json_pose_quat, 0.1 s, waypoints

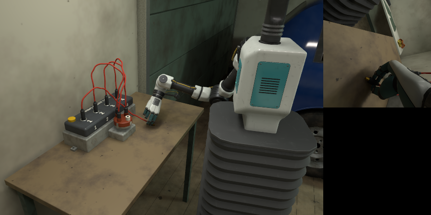R 463 -277 847, 39 6 -92, -15 99 0, 15, tips 15 30 125, 24 61 126, 7 59 126, -10 40 66, -21 39 60. Base. Camera 182 881 1567, 16 -87 -47, -98 -20 3
{"arm": {"position": [0.463, -0.277, 0.847], "rotation": [0.199, -0.076, 0.977, 0.013], "gripper": 0.015, "thumb": [0.015, 0.030, 0.125], "index": [0.024, 0.061, 0.126], "middle": [0.007, 0.059, 0.126], "ring": [-0.010, 0.040, 0.066], "little": [-0.021, 0.039, 0.060]}, "base": [0.000, 0.000, 0.000]}

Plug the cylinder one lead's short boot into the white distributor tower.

{"arm": {"position": [0.463, -0.278, 0.847], "gripper": 0.000, "thumb": [0.018, 0.054, 0.115], "index": [0.022, 0.049, 0.121], "middle": [0.006, 0.049, 0.120], "ring": [-0.010, 0.040, 0.063], "little": [-0.021, 0.039, 0.057]}}
